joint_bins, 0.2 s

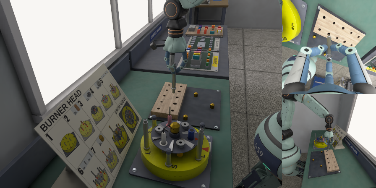R joints 41 14 104 5 56 73, 343 -300 1057, 0 -1 -100, -46 -89 1, 9, tips 0 -12 144, 11 6 144, -10 7 144. Torso joints 282. Base. Camera 542 529 1448, -5 -86 -51, -99 9 -5

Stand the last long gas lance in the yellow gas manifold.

111 115 143 126 124 146 41 128 128 128 128 128 128 128 128 128 128 128 128 128
